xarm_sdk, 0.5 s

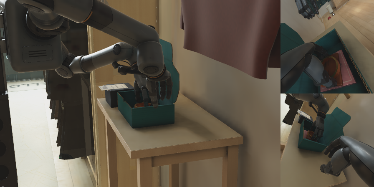R 385 -328 144, 15 21 -97, 58 77 26, 33, tips 17 22 123, 26 71 124, 6 71 124, -15 71 121. L 438 -72 47, 0 -2 -100, -7 100 -2, 73, tips 16 -1 123, 27 -87 125, 6 -94 125, -16 -84 121. Base. Camera -123 -1494 511, 35 90 -26, 93 -37 -3
right.set_servo_cartesian([384.9, -327.6, 143.6, 165.2, -0.1, 143.2])
right.set_gripper_position(289)
right.move_thumb(17.3, 21.9, 123.4)
right.move_index(25.7, 71.1, 124.4)
right.move_middle(5.6, 71.0, 124.5)
right.move_ring(-14.7, 71.1, 121.0)
left.set_servo_cartesian([438.4, -71.7, 47.4, -178.9, 0.0, -176.0])
left.set_gripper_position(650)
left.move_thumb(16.1, -0.7, 123.2)
left.move_index(27.3, -87.4, 124.8)
left.move_middle(5.6, -93.6, 124.8)
left.move_ring(-15.9, -84.3, 121.2)
base.move(0.0, 0.0, 0.0)

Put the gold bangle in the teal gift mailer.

right.set_servo_cartesian([385.3, -327.3, 143.5, 165.2, -0.2, 143.2])
right.move_thumb(17.2, 22.2, 123.9)
right.move_index(25.6, 71.2, 124.4)
right.move_middle(5.6, 70.4, 124.4)
right.move_ring(-15.2, 71.1, 121.1)
left.set_servo_cartesian([438.5, -70.8, 51.9, -178.8, -0.2, -176.0])
left.set_gripper_position(805)
left.move_thumb(17.0, 5.7, 123.2)
left.move_index(28.2, -97.0, 124.8)
left.move_middle(5.6, -103.4, 124.3)
left.move_ring(-17.0, -97.1, 121.2)
